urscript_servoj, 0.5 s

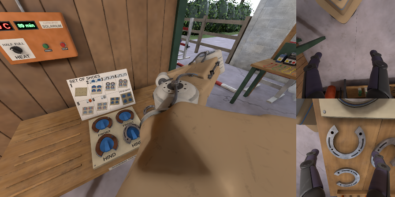R joints 82 119 -112 127 -63 -13 143, 84 -526 59, 0 0 -100, 66 -75 0, 126, tips 0 -79 144, 0 78 144. L joints 102 49 -119 124 -69 -5 111, 307 312 97, 0 0 -100, -63 77 0, 126, tips 0 74 147, 0 -73 147. Torso joints 537. Base. Head -75 39. Camera 39 -84 618, 20 -75 -63, -97 -26 0
servoj([1.4264, 2.0706, -1.9483, 2.2121, -1.0976, -0.2351, 2.4936]) # right
rq_move(0) # right
set_thumb([0.000, -0.079, 0.144]) # right
set_index([0.000, 0.078, 0.144]) # right
servoj([1.7760, 0.8540, -2.0707, 2.1581, -1.2057, -0.0921, 1.9429]) # left
rq_move(0) # left
set_thumb([0.000, 0.074, 0.147]) # left
set_index([0.000, -0.073, 0.147]) # left
set_torso([0.537])
set_base([0.000, 0.000, 0.0000])
set_head([-1.3103, 0.6775])

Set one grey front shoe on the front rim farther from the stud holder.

servoj([1.4336, 2.0320, -2.0379, 2.1711, -1.0170, -0.2663, 2.4710]) # right
set_thumb([0.000, -0.079, 0.143]) # right
set_head([-1.3081, 0.6784])
